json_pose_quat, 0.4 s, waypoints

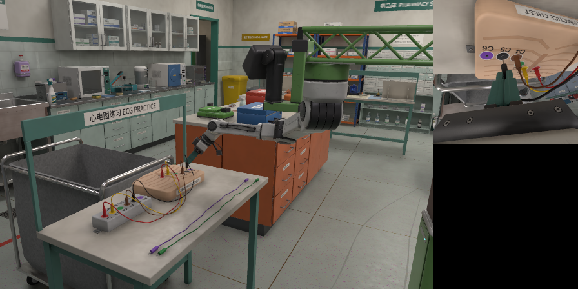R 958 -333 104, 60 22 -77, -29 96 4, 5. Base. Camera 245 1114 625, 35 -90 -26, -93 -37 1
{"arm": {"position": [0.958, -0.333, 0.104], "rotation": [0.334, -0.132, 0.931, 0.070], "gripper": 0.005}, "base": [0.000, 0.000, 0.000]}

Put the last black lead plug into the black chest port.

{"arm": {"position": [0.958, -0.331, 0.098], "rotation": [0.333, -0.133, 0.931, 0.070], "gripper": 0.000}}
